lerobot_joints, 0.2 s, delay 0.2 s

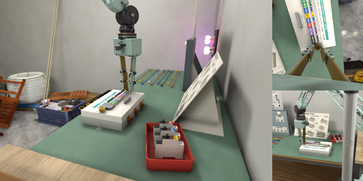R joints -51 55 82 0 43 -19, 603 711 943, 0 0 -100, -94 33 0, 31. Torso joints 223. Base. Camera 937 -92 1202, -32 89 -31, 94 34 0
{"j1.pos": -51.1, "j2.pos": 54.5, "j3.pos": 81.9, "j4.pos": 0.0, "j5.pos": 43.4, "j6.pos": -19.3, "grip.pos": 18, "t1.pos": 222.7, "forward.pos": 0.0, "left.pos": 0.0, "turn_left.pos": 0.0}

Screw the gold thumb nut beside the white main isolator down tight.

{"j1.pos": -51.0, "j2.pos": 54.3, "j3.pos": 82.6, "j4.pos": 0.1, "j5.pos": 43.0, "j6.pos": -33.2, "grip.pos": 18, "t1.pos": 222.7, "forward.pos": 0.1, "left.pos": 0.0, "turn_left.pos": 0.0}
